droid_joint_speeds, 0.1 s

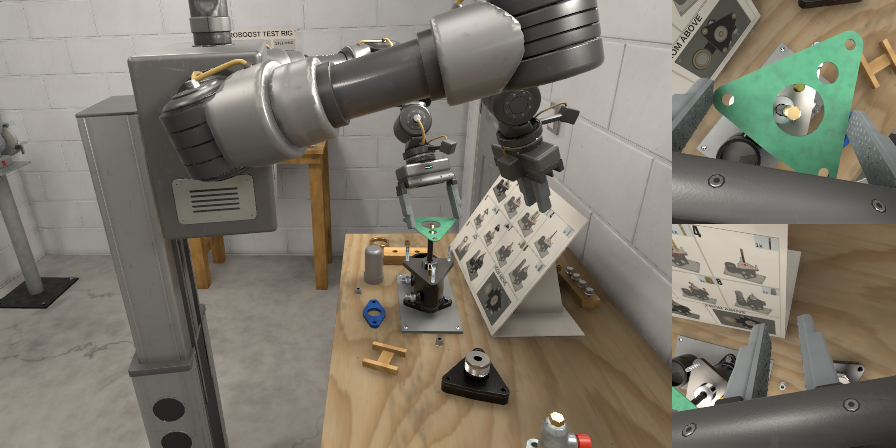R joints 108 22 -102 105 -71 -9 -22, 590 -119 314, 41 11 -91, 26 -97 0, 23. L joints 93 28 -101 121 -52 -12 -75, 459 44 223, 14 -47 -87, -96 -28 0, 105. Torso joints 897. Base. Camera 155 -852 630, 9 91 -41, 99 -12 -3

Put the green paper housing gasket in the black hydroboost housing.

[0.00, 0.00, 0.00, 0.01, 0.00, 0.00, 0.01, 0.79, -0.32, 0.00, -0.10, -0.17, 0.16, -0.21, -0.33, 0.08, 0.001, 0.000, 0.000, 0.00]
